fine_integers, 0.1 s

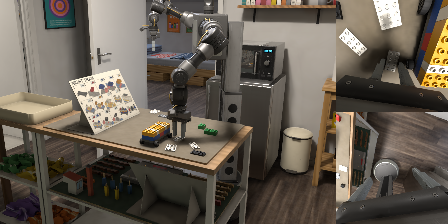R 403 -215 351, 0 0 -100, 0 -100 0, 110. L 273 686 38, 0 0 -100, 79 -62 0, 37. Base. Camera 377 2264 637, -3 -96 -29, -100 3 0
40346,-21513,35138,-31416,19,-1,11000,27295,68609,3797,28214,13771,-22,3664,0,0,0

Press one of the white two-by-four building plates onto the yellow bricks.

40354,-21525,35132,-31414,21,-1,11000,27313,68598,3056,28210,13779,0,3665,-1,1,0
